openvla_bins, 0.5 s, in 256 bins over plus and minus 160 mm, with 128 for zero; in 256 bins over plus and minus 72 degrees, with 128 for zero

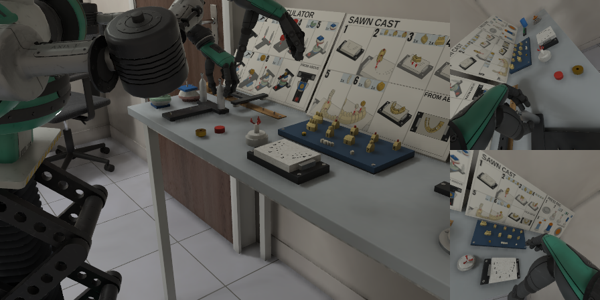R 87 -193 919, 5 92 39, 100 -7 5, 96, tips 15 -12 123, 21 106 124, 4 106 125, -13 107 122, -28 104 102. L -12 -171 1312, 4 92 38, -83 -18 53, 27, tips 15 -25 124, 24 -68 125, 6 -68 125, -10 -41 65, -22 -40 58. Base. Camera 428, -5 -92 -39

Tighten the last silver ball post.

128 128 128 128 128 128 255 128 128 128 128 128 128 128 128 128 128 128 128 128 128 128 129 128 128 124 48 95 73 128 128 128 128 128 128 128 128 128 128 129 129 128 129 129 128 128 128
